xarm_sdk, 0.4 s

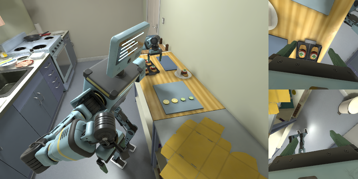R 378 -411 256, 0 0 -100, 0 -100 0, 110. L 128 553 204, 0 0 -100, -70 -72 0, 110. Base. Camera 613 -579 823, -43 65 -62, 86 52 -6
right.set_servo_cartesian([378.3, -411.4, 256.0, -180.0, 0.0, 0.0])
right.set_gripper_position(850)
left.set_servo_cartesian([128.2, 552.8, 204.4, 179.7, 0.0, -44.1])
left.set_gripper_position(850)
base.move(0.0, 0.0, 0.0)

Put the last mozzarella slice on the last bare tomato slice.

finish()
